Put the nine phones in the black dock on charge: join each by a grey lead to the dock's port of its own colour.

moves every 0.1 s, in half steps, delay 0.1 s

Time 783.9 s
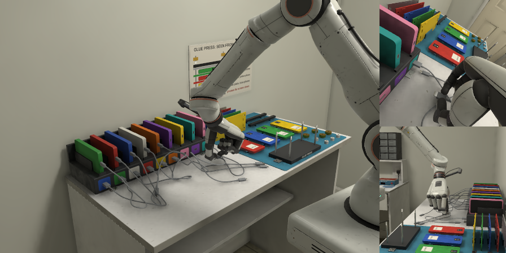C519 R525636542487599508575504566002t525551654i526583656m509564589r486561579l469559572e569503460

R500500502
R489500515502500500500
R476500530504500500500
R467500539504500498500
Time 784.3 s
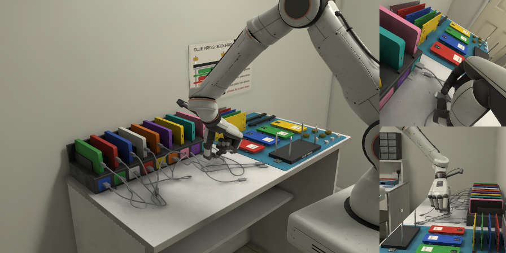C519 R523636545487599509575504566002t525550654i526583657m509564589r485561579l468560572e569504460

R465502541506500498500
R467504537506498498500t501506498i501494497
R474504530506498498500t501507497
R482502523i501493497
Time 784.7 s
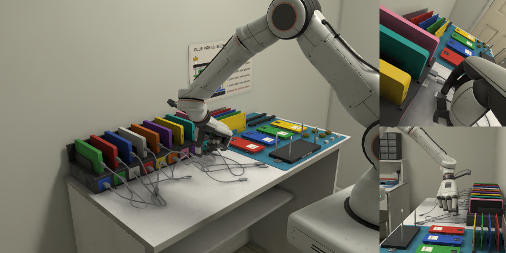C519 R516637553489599512574500567002t525551654i526583656m509564589r485561579l468560572e563510465

R489500513t501508497i501492496
R496498506
Rt501505498i501495498
Rt500505498
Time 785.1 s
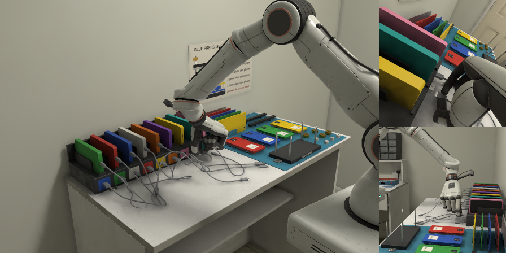C519 R513637556489599513574499567002t525551654i526582656m509564589r485561579l468560572e561513467

R502498498502500500500
hold
hold
R502498500
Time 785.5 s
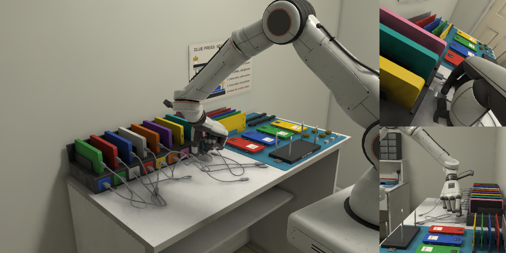C519 R513638556489598514574499567002t525551654i526583657m509564589r485561579l468560572e561513466

hold
R498498506498502500500
R493498509
R491498511498504498500
